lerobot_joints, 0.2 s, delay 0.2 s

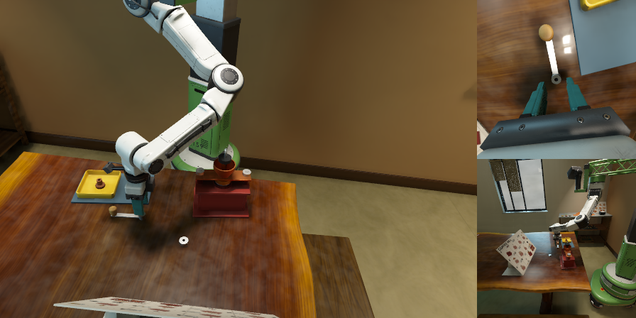R joints -92 62 112 94 -60 -73 -131, 649 222 58, 0 0 -100, -88 -48 1, 40. Torso joints 542. Base. Camera 1128 752 800, -72 -33 -61, -49 87 11
{"j1.pos": -91.5, "j2.pos": 62.5, "j3.pos": 112.1, "j4.pos": 94.1, "j5.pos": -59.7, "j6.pos": -72.8, "j7.pos": -131.5, "grip.pos": 42, "t1.pos": 541.8, "forward.pos": 0.0, "left.pos": 0.0, "turn_left.pos": 0.0}

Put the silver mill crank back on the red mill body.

{"j1.pos": -91.6, "j2.pos": 61.9, "j3.pos": 112.4, "j4.pos": 93.4, "j5.pos": -59.1, "j6.pos": -72.1, "j7.pos": -131.0, "grip.pos": 42, "t1.pos": 541.8, "forward.pos": 0.0, "left.pos": 0.0, "turn_left.pos": 0.0}
